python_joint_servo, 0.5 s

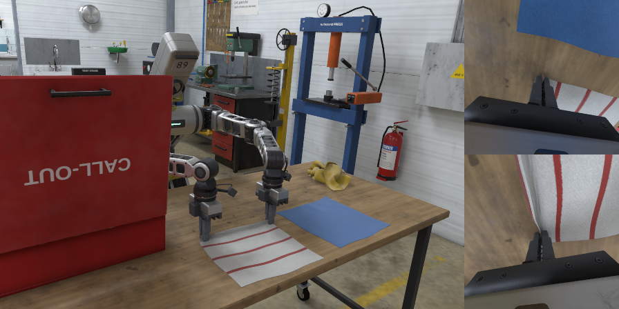R joints 84 11 -79 44 -102 91 -60, 606 -128 16, 3 0 -100, 100 2 3, 4. L joints 90 8 -98 38 96 -84 -60, 613 119 14, 3 0 -100, 100 1 3, 3. Torso joints 292. Base. Camera 1470 -650 573, -78 55 -28, 56 83 5
right.servo_j([1.460, 0.198, -1.378, 0.761, -1.783, 1.583, -1.039])
right.gripper.move(0.004)
left.servo_j([1.573, 0.139, -1.707, 0.658, 1.668, -1.466, -1.043])
left.gripper.move(0.003)
torso.move(0.292)
base.move(0.000, 0.000, 0.000)

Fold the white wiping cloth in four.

right.servo_j([1.447, 0.206, -1.351, 0.784, -1.806, 1.607, -1.028])
right.gripper.move(0.006)
left.servo_j([1.589, 0.158, -1.742, 0.704, 1.701, -1.461, -1.020])
left.gripper.move(0.006)
torso.move(0.295)
